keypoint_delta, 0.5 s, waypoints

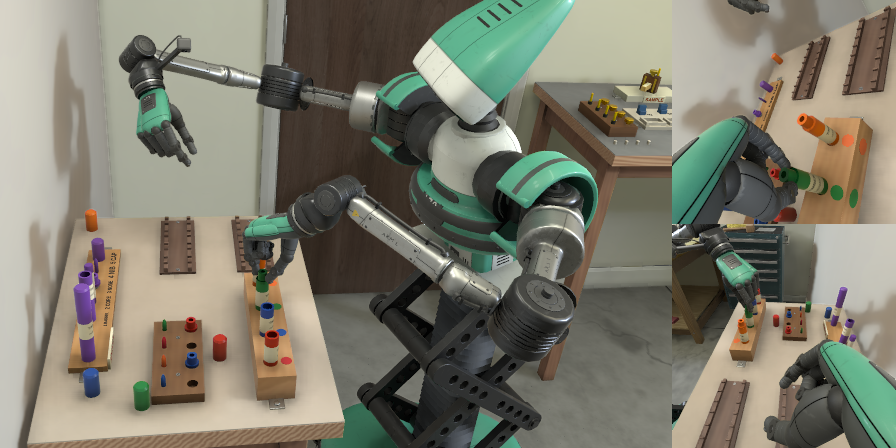R -229 656 1321, 57 82 -4, -7 0 -100, 21, tips 15 22 124, 15 72 126, 7 43 74, -10 40 66, -22 39 60. L -56 729 1044, -15 98 -10, 83 7 -55, 5, tips 13 -34 123, 15 -64 125, 7 -45 63, -10 -43 56, -22 -42 51. Base. Camera 843, 5 51 86, 100 -9 0

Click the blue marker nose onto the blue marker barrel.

R499501500501499495501499504t500500500i500501499m500500500r500500499l500500500 L473480469506501497496500504t501506501i500498500m500501506r500504504l501503503 B500500500
